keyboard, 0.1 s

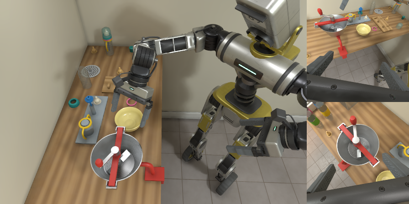R -82 581 423, -27 86 -43, -85 0 52, 110. L 258 545 327, -68 62 39, 56 10 82, 110. Camera 896, 1 77 64, 100 -1 0

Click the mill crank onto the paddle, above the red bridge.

R> d2 r2 w2
